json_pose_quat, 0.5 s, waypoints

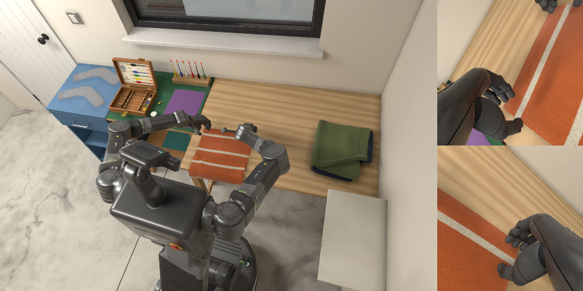R 600 -68 39, 0 3 -100, 100 10 0, 37, tips 15 21 124, 21 73 125, 4 73 126, -13 73 122, -28 75 110. L 578 170 52, 0 6 -100, -87 50 3, 37, tips 15 -21 124, 21 -73 125, 4 -72 125, -12 -73 122, -28 -75 109. Base. Camera -249 -433 1401, 47 30 -83, 34 -93 -15
{"right": {"position": [0.600, -0.068, 0.039], "rotation": [0.010, -0.672, -0.740, -0.008], "gripper": 0.037, "thumb": [0.015, 0.021, 0.124], "index": [0.021, 0.073, 0.125], "middle": [0.004, 0.073, 0.126], "ring": [-0.013, 0.073, 0.122], "little": [-0.028, 0.075, 0.110]}, "left": {"position": [0.578, 0.170, 0.052], "rotation": [0.014, -0.499, 0.866, 0.025], "gripper": 0.037, "thumb": [0.015, -0.021, 0.124], "index": [0.021, -0.073, 0.125], "middle": [0.004, -0.072, 0.125], "ring": [-0.012, -0.073, 0.122], "little": [-0.028, -0.075, 0.109]}, "base": [0.000, 0.000, 0.000]}

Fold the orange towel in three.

{"right": {"position": [0.616, -0.067, 0.028], "rotation": [-0.002, -0.672, -0.740, -0.001], "gripper": 0.036, "middle": [0.004, 0.072, 0.125]}, "left": {"position": [0.596, 0.171, 0.026], "rotation": [-0.001, -0.737, 0.676, -0.003], "index": [0.021, -0.072, 0.125], "middle": [0.004, -0.073, 0.125], "ring": [-0.012, -0.074, 0.122]}}
